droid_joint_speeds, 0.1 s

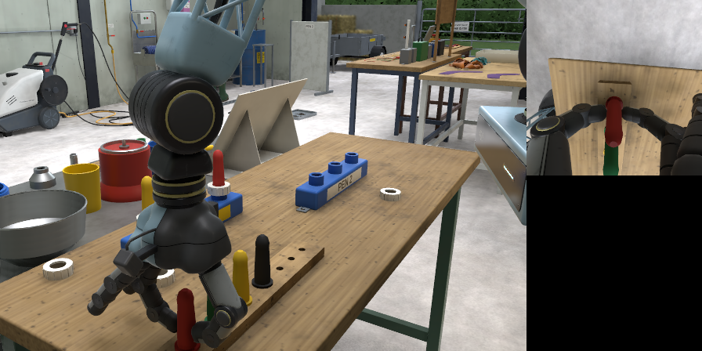R joints -26 41 9 113 -13 26 62, 560 330 42, 0 1 -100, 95 -31 0, 21, tips 0 -23 159, 30 124 157, 0 21 161, -30 124 157. Torso joints 565. Base. Camera 349 837 425, 21 -93 -31, -98 -22 0

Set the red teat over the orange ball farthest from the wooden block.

[0.00, -0.02, 0.01, 0.00, 0.01, 0.02, 0.00, 0.97, 0.000, 0.027, -0.005, 0.000, 0.000, 0.000, 0.000, -0.025, -0.005, 0.000, 0.000, 0.000, 0.000, 0.000, 0.000, 0.00]
